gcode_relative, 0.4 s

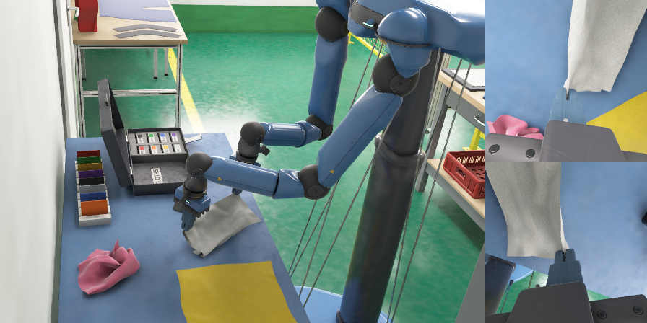R 373 -98 85, 12 -11 -99, 66 -73 16, 2. L 563 72 85, 10 -13 -99, -66 73 -16, 2. Base. Camera 792 1426 1102, -23 -83 -50, -97 23 8

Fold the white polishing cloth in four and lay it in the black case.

T1 G91 G1 X24.7 Y-26.4 Z-34.8 A3.7 B4.2 C0.2 S3.6
T2 G91 G1 X24.5 Y-26.8 Z-34.3 A4.8 B3.0 C0.6 S3.6
